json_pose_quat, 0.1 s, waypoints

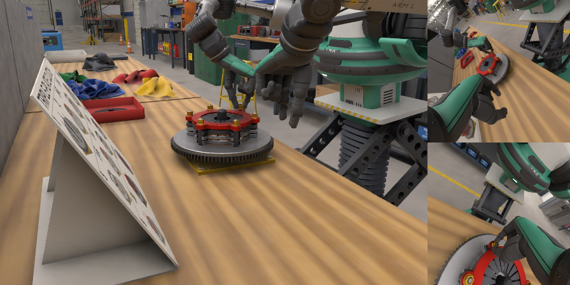R 376 -42 122, 0 0 -100, -98 22 0, 1, tips 15 35 124, 16 57 126, 7 44 63, -10 43 56, -22 42 50. L 446 290 175, 0 0 -100, 15 99 0, 18, tips 15 -24 124, 15 -70 125, 6 -43 74, -10 -40 66, -22 -39 60. Base. Camera 796 820 342, -35 -88 -32, -93 37 -1
{"right": {"position": [0.376, -0.042, 0.122], "rotation": [0.000, -0.624, 0.781, 0.001], "gripper": 0.001, "thumb": [0.015, 0.035, 0.124], "index": [0.016, 0.057, 0.126], "middle": [0.007, 0.044, 0.063], "ring": [-0.010, 0.043, 0.056], "little": [-0.022, 0.042, 0.050]}, "left": {"position": [0.446, 0.290, 0.175], "rotation": [0.000, 0.078, 0.997, -0.001], "gripper": 0.018, "thumb": [0.015, -0.024, 0.124], "index": [0.015, -0.070, 0.125], "middle": [0.006, -0.043, 0.074], "ring": [-0.010, -0.040, 0.066], "little": [-0.022, -0.039, 0.060]}, "base": [0.000, 0.000, 0.000]}

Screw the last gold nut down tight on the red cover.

{"right": {"position": [0.377, -0.042, 0.123], "rotation": [0.001, -0.245, 0.970, 0.002], "gripper": 0.000, "thumb": [0.016, 0.048, 0.119], "index": [0.018, 0.042, 0.120], "ring": [-0.010, 0.042, 0.056], "little": [-0.022, 0.041, 0.051]}, "left": {"position": [0.446, 0.289, 0.176], "rotation": [-0.001, 0.081, 0.997, 0.001], "thumb": [0.015, -0.023, 0.124], "index": [0.015, -0.069, 0.125], "middle": [0.006, -0.044, 0.074], "ring": [-0.010, -0.041, 0.065], "little": [-0.021, -0.039, 0.060]}, "base": [0.001, 0.001, 0.000]}
